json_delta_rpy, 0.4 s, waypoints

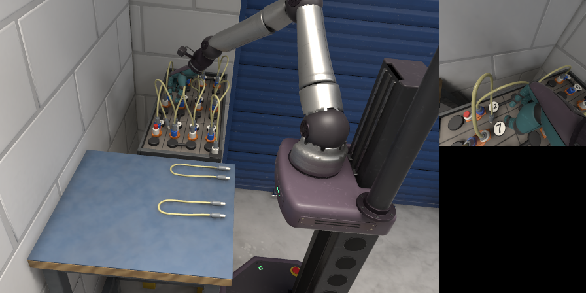R 495 -394 102, 16 41 -90, 71 -68 -18, 10, tips 15 29 124, 15 64 125, 7 43 74, -10 41 65, -21 39 60. Base. Camera 332 763 792, -2 -79 -61, -100 -5 9

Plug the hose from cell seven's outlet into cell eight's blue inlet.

{"arm": {"position": {"x": 8.7, "y": 30.1, "z": -44.5}, "rotation": {"roll": 2.3, "pitch": 8.1, "yaw": -5.8}, "thumb": {"thumb_x": -0.1, "thumb_y": 0.2, "thumb_z": 0.7}, "index": {"index_x": -0.1, "index_y": 0.2, "index_z": 0.0}, "middle": {"middle_x": -0.1, "middle_y": -0.2, "middle_z": -0.1}, "ring": {"ring_x": 0.0, "ring_y": -1.0, "ring_z": 0.6}, "little": {"little_x": 0.2, "little_y": 0.0, "little_z": 0.2}}}
